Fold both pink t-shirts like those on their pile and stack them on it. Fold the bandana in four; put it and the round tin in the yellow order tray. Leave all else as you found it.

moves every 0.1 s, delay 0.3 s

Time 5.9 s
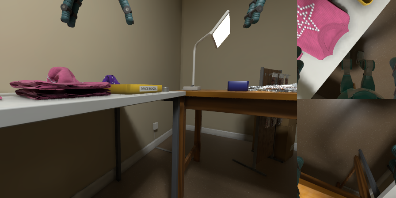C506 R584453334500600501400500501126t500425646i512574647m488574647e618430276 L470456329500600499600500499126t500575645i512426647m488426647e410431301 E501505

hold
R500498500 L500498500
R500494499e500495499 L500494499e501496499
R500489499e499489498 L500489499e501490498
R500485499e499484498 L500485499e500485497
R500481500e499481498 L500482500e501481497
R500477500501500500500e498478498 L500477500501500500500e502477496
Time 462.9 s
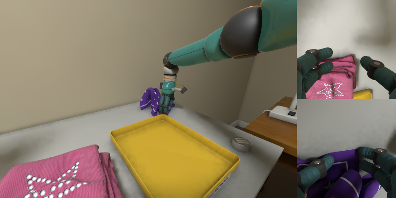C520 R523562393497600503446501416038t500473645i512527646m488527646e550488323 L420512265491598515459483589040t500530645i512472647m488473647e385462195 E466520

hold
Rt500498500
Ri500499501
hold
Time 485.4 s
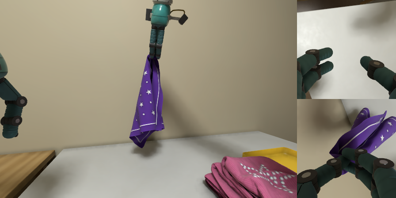C506 R507466368490587549483547414000t500496644i512502645m488502646e566446296 L441517293497598517497483598040t500530645i512472647m488473647e381467242 E488506

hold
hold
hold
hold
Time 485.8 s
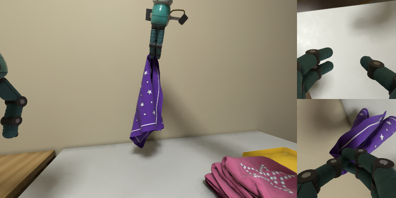C506 R507466368490587549483547414000t500496644i512502645m488502646e566446296 L441517293497598517497483598040t500530645i512472647m488473647e381467242 E488506

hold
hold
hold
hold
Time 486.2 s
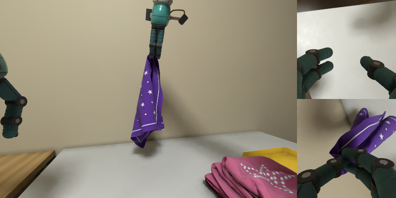C506 R507466368490587549483547414000t500496644i512502645m488502646e566446296 L441517293497598517497483598040t500530645i512472647m488473647e381467242 E488506

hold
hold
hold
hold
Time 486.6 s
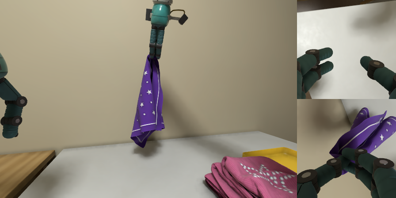C506 R507466368490587549483547414000t500496644i512502645m488502646e566446296 L441517293497598517497483598040t500530645i512472647m488473647e381467242 E488506

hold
E504503
E524513
E554530
E585546
E601555
E597552
E572539
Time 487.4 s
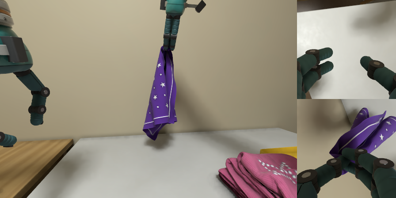C510 R526464366497587550471547417000t500496644i512502645m488502646e574445287 L450515300500598517510483598040t500530645i512472647m488473647e384466258 E496510

hold
hold
hold
hold
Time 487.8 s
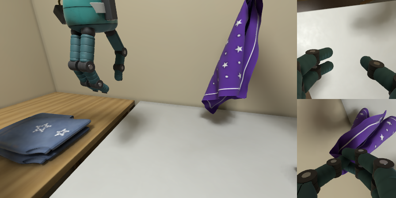C522 R575460347515587548443547433000t500496644i512502645m488502646e591440256 L481511314506598516546483587040t500530645i512472647m488473647e404461300 E518522

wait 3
R497500499500501501500 L497499500
R494499498500503502500 L494498500
R491499497500504503500 L491497499500499500500
R489499496500505504500 L489496499500499501500
